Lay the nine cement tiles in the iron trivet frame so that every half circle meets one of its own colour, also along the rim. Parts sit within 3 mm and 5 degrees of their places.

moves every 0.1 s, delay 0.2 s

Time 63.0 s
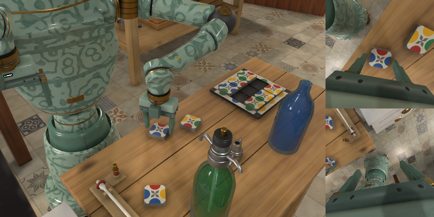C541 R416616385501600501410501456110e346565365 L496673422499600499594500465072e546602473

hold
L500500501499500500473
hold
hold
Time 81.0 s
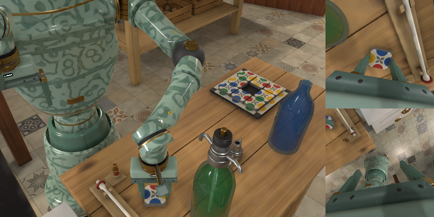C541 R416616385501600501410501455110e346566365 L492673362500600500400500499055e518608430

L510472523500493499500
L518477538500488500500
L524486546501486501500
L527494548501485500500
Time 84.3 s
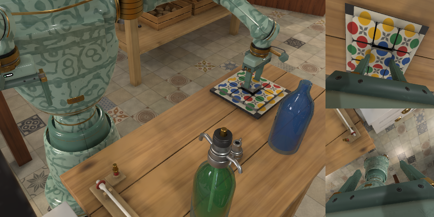C541 R416616385501600501410501455110e346565365 L584666476500600500426500433055e539591531

L500508499
L500510500
L500507501
L499504501
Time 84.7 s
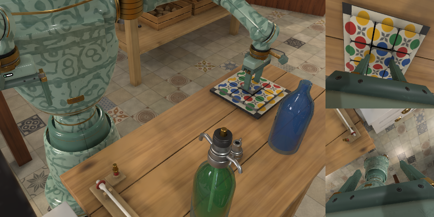C541 R416616385501600501410501455110e346565365 L584668475500600501426501433055e540591529

hold
L500500500500500500517
hold
hold
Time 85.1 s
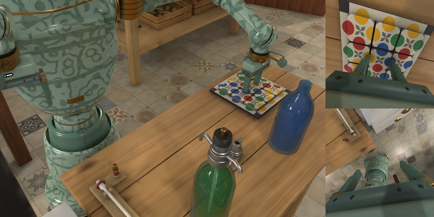C541 R416616385501600501410501455110e346565365 L584670475500600501426501433055e540591529

hold
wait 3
L499489500
L499478500499500500538
L499466501
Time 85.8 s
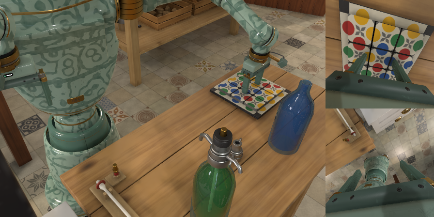C541 R416616385501600501410501456110e346565365 L584670475500600501426501433072e540591529

L498458501
L494454500
L488456501
L480465501500501500500e492500512
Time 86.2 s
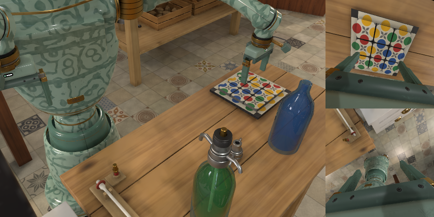C541 R416616385501600501410501456110e346565365 L583654475500600500426500433110e538589532

L474476501
L477488501
L484497501
L491500501
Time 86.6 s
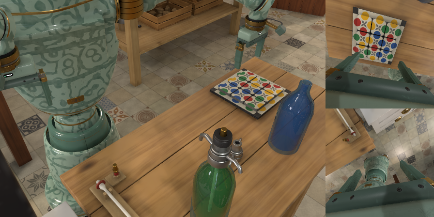C541 R416616385501600501410501456110e346566365 L574640476501600499425500434110e534589537

hold
hold
hold
hold
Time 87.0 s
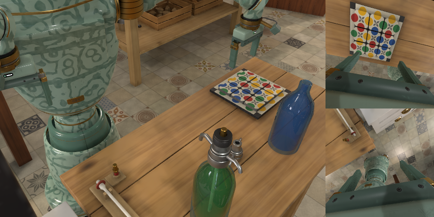C541 R416616385501600501410501455110e346565365 L571640476501600500425500433110e533588539

hold
hold
hold
hold
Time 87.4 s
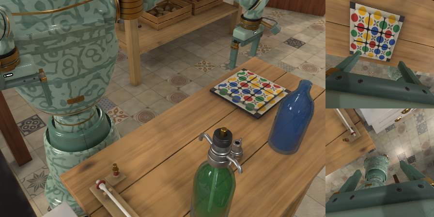C541 R416616385501600501410501455110e346566365 L571640476500600500425500433110e533588539

hold
hold
hold
hold
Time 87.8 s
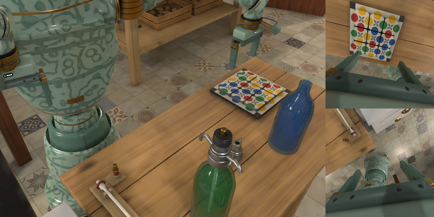C541 R416616385501600501410501455110e346566365 L571640476500600500425500433110e533588539

done
